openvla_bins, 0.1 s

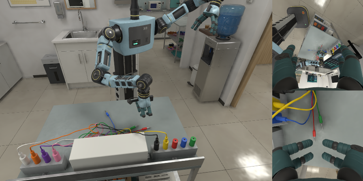R 42 138 883, 1 82 57, -30 -54 79, 19, tips 19 -18 109, 19 18 109, -19 18 109, -19 -18 109. L 411 -374 930, -33 88 33, 57 47 -67, 112, tips 19 66 131, 19 -66 131, -19 -66 131, -19 66 131. Base. Camera 734, -1 -82 -57

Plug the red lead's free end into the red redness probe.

127 138 136 128 128 128 44 128 128 128 128 128 128 128 128 128 128 128 128 128 128 128 128 128 128 255 128 128 128 128 128 128 128 128 128 128 128 128 128 128 128
